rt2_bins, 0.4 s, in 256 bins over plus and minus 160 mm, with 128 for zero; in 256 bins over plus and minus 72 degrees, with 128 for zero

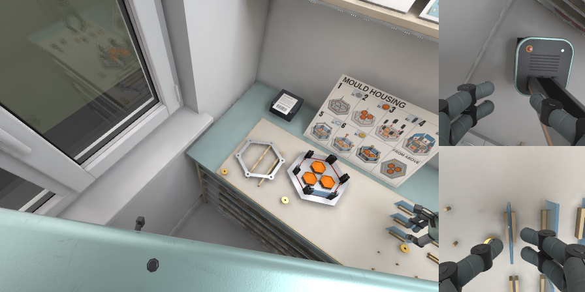R 327 -609 81, 1 0 -100, 87 -49 1, 18, tips 0 -18 146, 12 17 147, -12 17 147. L 131 240 107, 0 0 -100, 0 -100 0, 38, tips 0 28 146, 12 -27 147, -12 -27 147. Base. Camera 118 8 826, 51 8 -86, 15 -99 0

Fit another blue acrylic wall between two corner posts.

0 127 128 121 128 128 128 217 128 128 128 128 128 128 128 128 128 128 128 128 128 128 128 177 128 128 128 128 128 128 128 128 128 128 128 128
